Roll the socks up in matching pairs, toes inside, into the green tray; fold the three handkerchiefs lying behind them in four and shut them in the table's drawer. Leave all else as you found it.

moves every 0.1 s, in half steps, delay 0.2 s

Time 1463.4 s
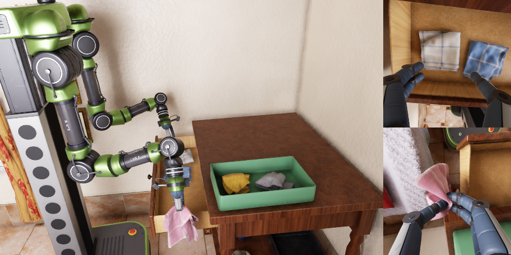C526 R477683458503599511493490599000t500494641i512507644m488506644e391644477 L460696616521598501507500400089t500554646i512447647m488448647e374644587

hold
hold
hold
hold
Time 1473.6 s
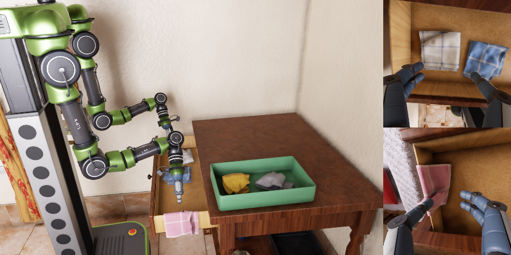C526 R474700496501599483493517598052t500465645i512534646m488534646e397644481 L460696616521598501507500400089t500554646i512447647m488448647e374644587

hold
hold
hold
hold
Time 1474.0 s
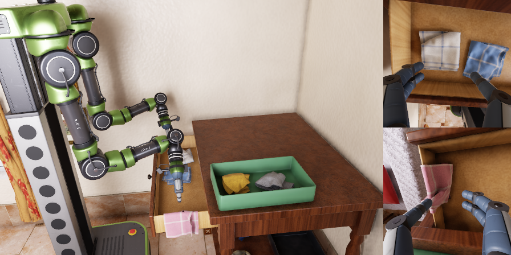C526 R475697495501599483493517598057t500462645i512536646m488536646e397644481 L460696616521598501507500400089t500554646i512447647m488448647e374644587

R499498494t500493500i500506500m500506500
R500498490502500500500
R498496484506500501500t500495500
R499496480508500499500i500503500m500503500
R500494474508500499500
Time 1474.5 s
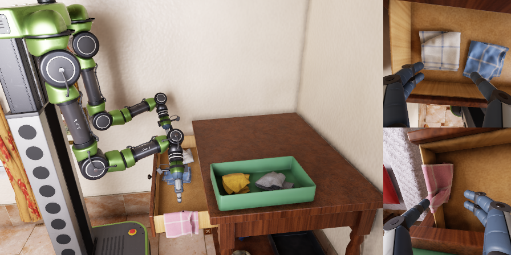C526 R475697494501599483493517598067t500457645i512541646m488541646e397644481 L460696616521598501507500400089t500554646i512447647m488448647e374644587

R500494472508500499500
R501494470510500500500
R503494470510500498500
R501494470510500498500
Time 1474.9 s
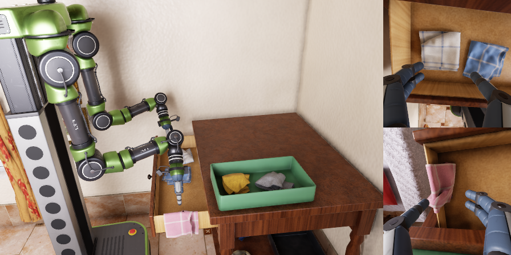C526 R475696491501599488493512599069t500456645i512543646m488543646e395644479 L460696616521598501507500400089t500554646i512447647m488448647e374644587

R501494470510500498500
R501494470510500500500
R500494472510500500500
R502494472508500499500
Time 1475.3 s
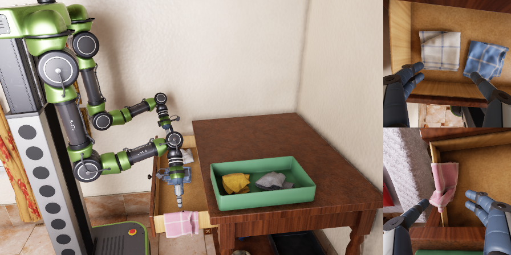C526 R475696486502600494493506600069t500456645i512543646m488543646e392644478 L460696616521598501507500400089t500554646i512447647m488448647e374644587

R500494472509500497500
R502494472509500497500
R500496472508500499500
R500496476508500499500
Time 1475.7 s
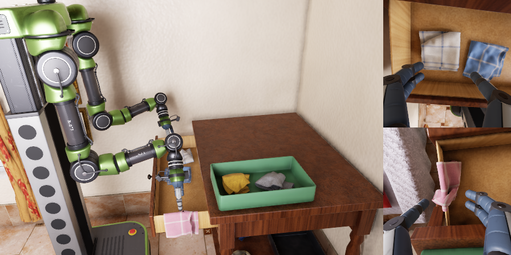C526 R476695482503600499493501600069t500456645i512543646m488543646e390644477 L460696616521598501507500400089t500554646i512447647m488448647e374644587

R501496482
R500496488504500499500
hold
hold
